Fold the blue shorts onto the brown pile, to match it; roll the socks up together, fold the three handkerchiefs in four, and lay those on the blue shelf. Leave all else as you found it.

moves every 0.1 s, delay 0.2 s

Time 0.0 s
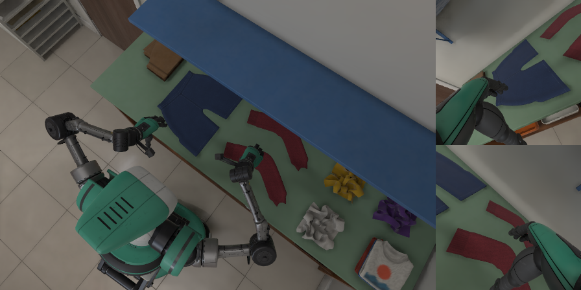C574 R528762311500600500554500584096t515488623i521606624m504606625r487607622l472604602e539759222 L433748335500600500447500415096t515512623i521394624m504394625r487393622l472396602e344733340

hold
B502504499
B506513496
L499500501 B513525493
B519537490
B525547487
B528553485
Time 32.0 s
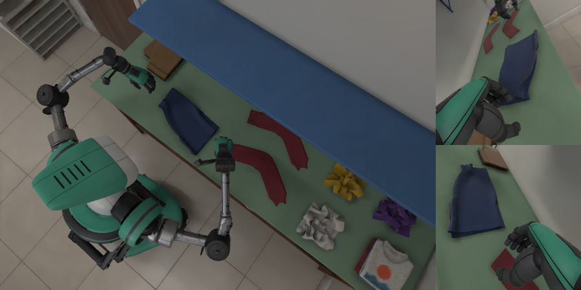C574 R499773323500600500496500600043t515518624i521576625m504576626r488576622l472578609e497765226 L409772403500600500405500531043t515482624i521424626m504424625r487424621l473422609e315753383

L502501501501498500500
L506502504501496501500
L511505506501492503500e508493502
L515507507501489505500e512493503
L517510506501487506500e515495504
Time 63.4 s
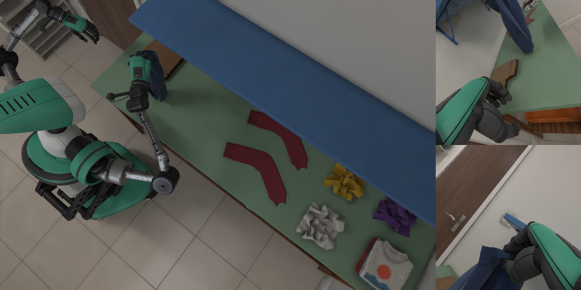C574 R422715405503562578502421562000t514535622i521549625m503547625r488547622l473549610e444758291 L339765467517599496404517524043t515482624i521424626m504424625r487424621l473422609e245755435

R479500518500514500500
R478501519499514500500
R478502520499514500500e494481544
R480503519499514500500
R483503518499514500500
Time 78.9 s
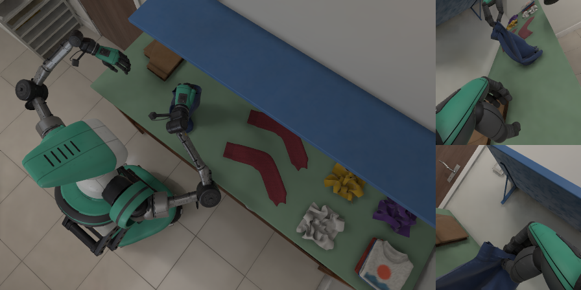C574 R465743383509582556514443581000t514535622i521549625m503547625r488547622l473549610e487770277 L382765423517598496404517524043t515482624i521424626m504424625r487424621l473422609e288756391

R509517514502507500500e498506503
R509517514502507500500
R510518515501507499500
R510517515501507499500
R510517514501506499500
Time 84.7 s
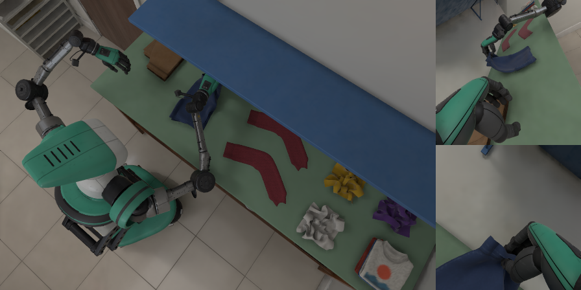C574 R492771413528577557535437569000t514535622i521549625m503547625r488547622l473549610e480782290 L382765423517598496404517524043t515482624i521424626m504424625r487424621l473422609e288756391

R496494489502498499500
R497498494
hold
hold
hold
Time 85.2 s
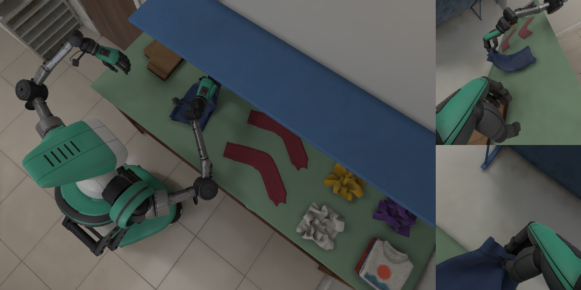C574 R490767407528574561531433568000t514535622i521549625m503547625r488547622l473549610e483782283 L382765423517598496404517524043t515482624i521424626m504424625r487424621l473422609e288756391

B498499500
B490497500
B475493500
B460490500
B450487500
R498495496 B448487499
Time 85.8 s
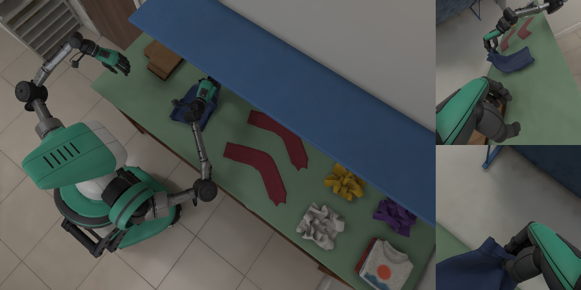C574 R489768404527575560531434568000t514535622i521549625m503547625r488547622l473549610e481782279 L380766420516599495404517523043t515482624i521424626m504424625r487424621l473422609e286756387

B452487499
B463490500
B478494501
hold
hold
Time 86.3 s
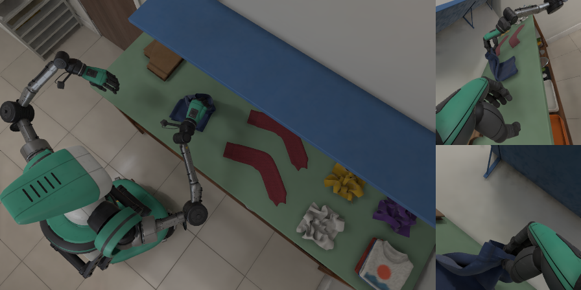C574 R478766379528574561531433567000t514535622i521549625m503547625r488547622l473549610e472782256 L370765396517598496404517524043t515482624i521424626m504424625r487424621l473422609e277756364

hold
hold
hold
hold
hold
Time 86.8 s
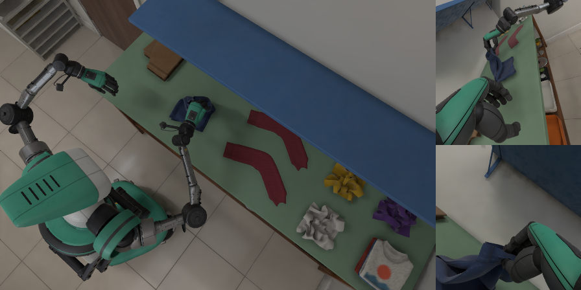C574 R477767378527574561531433568000t514535622i521549625m503547625r488547622l473549610e471782254 L369765395517598496404517524043t515482624i521424626m504424625r487424621l473422609e276756362

hold
hold
hold
R496501497
R492504495501500500500
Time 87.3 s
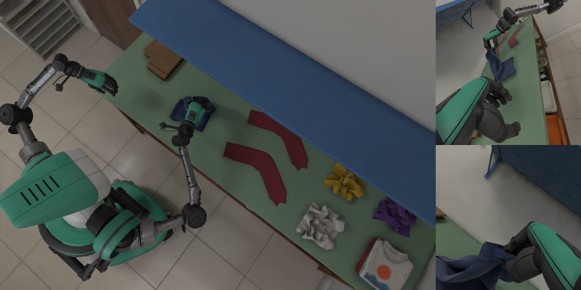C574 R477767378527574561531433568000t514535622i521549625m503547625r488547622l473549610e471781254 L369765395517598496404517524043t515482624i521424626m504424625r487424621l473422609e276756362

R488507492502500499500
R486509489502499499500
R486511488502499499500
R487512488502499499500
R488513488503499499500
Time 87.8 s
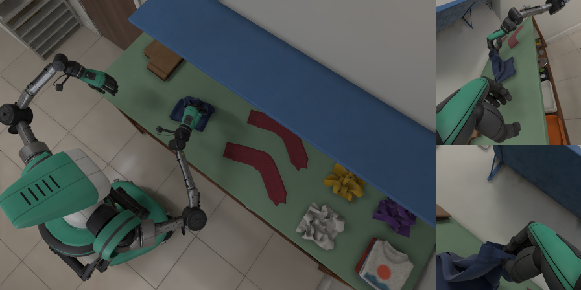C574 R472771374528572563529431566000t514535622i521549625m503547626r488547622l473549610e471786250 L369765395517598496404517524043t515482624i521424626m504424625r487424621l473422609e276756362

R489513487
R490514487502500499500
R492515487502500499500
R494516487
R496516486501500500500e500505483
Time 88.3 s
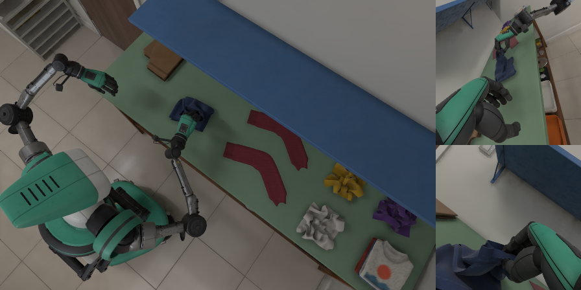C574 R467777368529569566528428564000t514535622i521549625m503547626r488547622l473549610e470790245 L369765395517598496404517524043t515482624i521424626m504424625r487424621l473422609e276756362

R497516486501500500500e500504481
R498516485501500499500e499504481
R499514485
R501513484501500500500
R502511485
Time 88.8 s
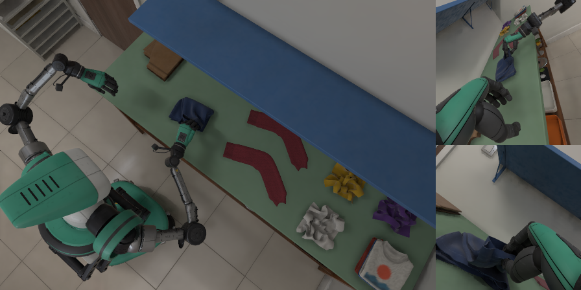C574 R465786361530567568527426562000t514535622i521549625m503547626r488547622l473549610e469794233 L369765395517598496404517524043t515482624i521424626m504424625r487424621l473422609e276756362

R503509486
R504506489
R503504492
hold
hold
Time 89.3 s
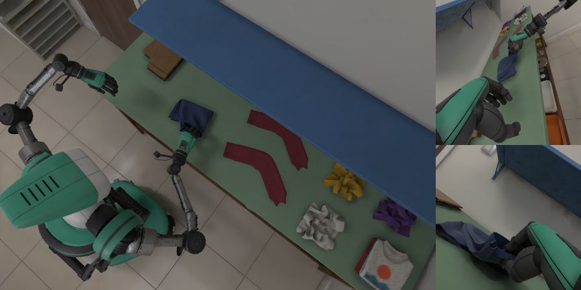C574 R466791355529567568527426561000t514536622i521549625m503547626r488547622l473549610e469794226 L369765395517598496404517524043t515482624i521424626m504424625r487424621l473422609e276756362

hold
R500500499
Rt505531485
Rt504523491i498486493m501497496r499506500l498505500
Rt502503500i500508501m500511499r500513501l498515501
Rt501489502i499519500m501524502r499521500l500518500
Rt501485503i499519500m501519500r500515500l500514500
Rt500484502i499517498m501513499r501508499l501507499
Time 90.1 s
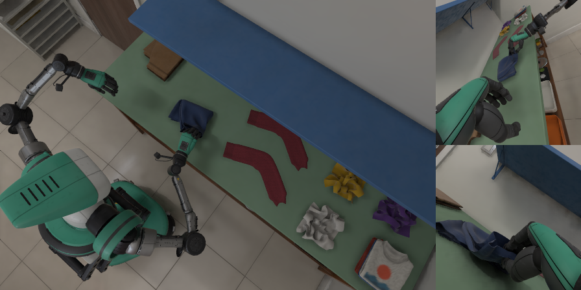C574 R466791354529567568527426561000t514537622i522552626m503551625r487553622l471555610e469794225 L369765395517598496404517524043t515482624i521424626m504424625r487424621l473422609e276756362

Rt500494501i500506500m500504499r501505499l501507499
Rt500499500m500501500
Ri500498500r500503500l500503500
Rt500501500
Rt500501500i500499500
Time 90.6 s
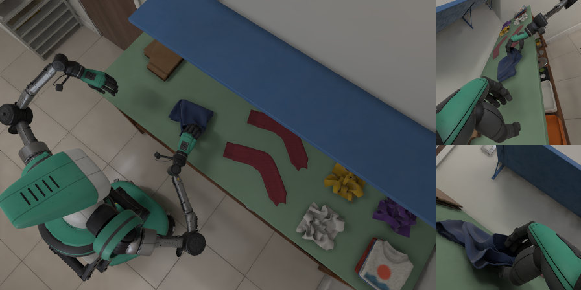C574 R466791354529567568527426561035t515522625i521572626m504571625r488570621l473572609e469794225 L369765395517598496404517524043t515482624i521424626m504424625r487424621l473422609e276756362

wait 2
R498500496498500501500
R497501492496500501500
R495501487493500502500
R493499484491500504500
R492496482488500505500
R492495482486500506500
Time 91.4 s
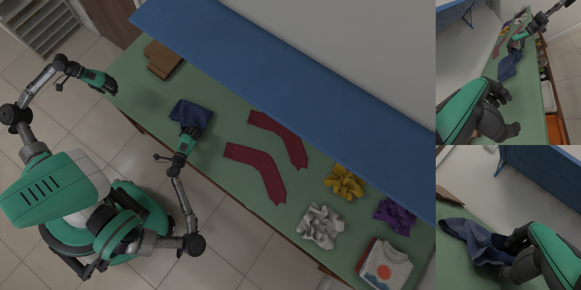C574 R465792350528572563529431566033t515523624i521570625m504571625r488571622l472573609e470790222 L369765395517598496404517524043t515482624i521424626m504424625r487424621l473422609e276756362

R495492484486500506500
R499490488487500505500
R502486490488499504500
R504484491489500504500
R505482492491500504500e505485507
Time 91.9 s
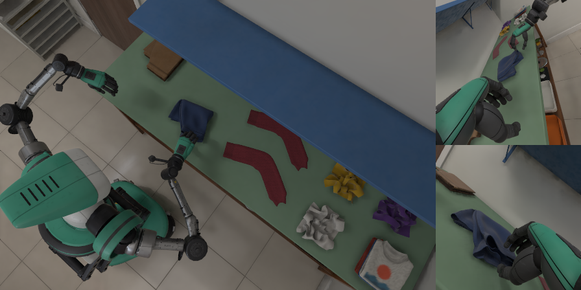C574 R462789342521586547534449579033t515523624i521570625m504571625r488571622l472573609e472784222 L369765395517598496404517524043t515482624i521424626m504424625r487424621l473422609e276756362

R506482494492500504500e504487507
R506485496494500503500e503490507
R504489497496500502500
R502495498
R501497499499500500500
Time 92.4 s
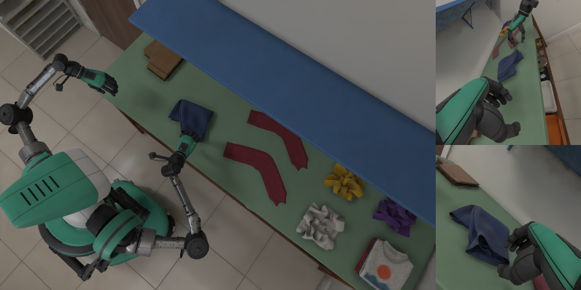C574 R464781338514593533537464586033t515523624i521570625m504571625r488571622l472573609e475777226 L369765394517598496404517524043t515482624i521424626m504424625r487424621l473422609e276756362

R500499500
hold
Rt500497500i500503500m500503500r500503500l500503500 L501499500t500503500i500497500m500497500r500497500l500497500
R502498503t500492500i500508500m500508500r500508500l500508500 L508500501499497500500t500508500i500491500m500491500r500491500l500492500
R505497507499499502500t500487500i500513500m500513500r500513500l500512500 L517501503499493501500t500508500
